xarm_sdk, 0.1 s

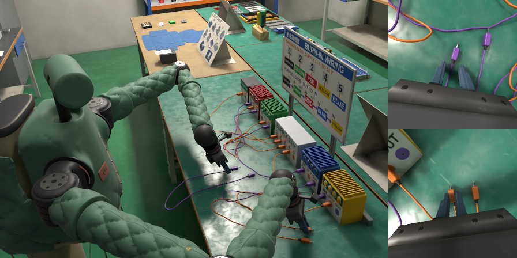R 841 -136 17, 41 -12 -91, -27 -96 0, 13. L 595 222 19, 40 11 -91, 28 -96 0, 31. Camera 517 -1076 1024, -3 85 -52, 100 -1 -7
right.set_servo_cartesian([841.1, -136.1, 16.6, 179.9, -24.9, -15.7])
right.set_gripper_position(99)
left.set_servo_cartesian([595.0, 221.8, 18.9, 179.9, -24.7, 16.0])
left.set_gripper_position(241)

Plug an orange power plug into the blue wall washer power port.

right.set_servo_cartesian([841.0, -136.3, 16.7, 180.0, -25.0, -15.8])
right.set_gripper_position(0)
left.set_servo_cartesian([599.9, 222.1, 43.2, 180.1, -24.8, 15.7])
